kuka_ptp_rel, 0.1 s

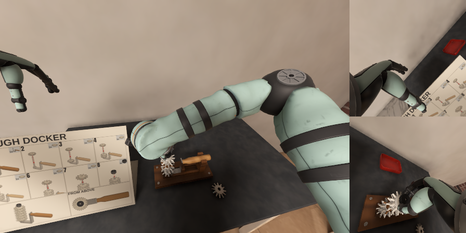R joints 121 36 -97 112 115 -111 171, 467 -33 156, 0 0 -100, 82 -58 0, 24, tips 13 21 105, 20 58 105, 5 58 106. L joints 108 87 -55 108 129 -113 85, 489 277 396, 0 0 -100, -100 0 0, 81, tips 13 10 103, 18 -89 104, 3 -90 105. Torso joints 195. Base. Camera 185 -10 531, 81 -13 -58, -14 -99 3

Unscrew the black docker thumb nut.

R: PTP_REL {A1 -1.41, A2 1.36, A3 1.49, A4 1.45, A5 -2.69, A6 0.73, A7 -3.68}
R: GRIP(8.6)
R: SET_thumb({thumb_x 0.0, thumb_y 1.2, thumb_z -0.9})
R: SET_index({index_x 0.0, index_y 1.6, index_z 0.0})
R: SET_middle({middle_x 0.0, middle_y 2.0, middle_z -0.8})
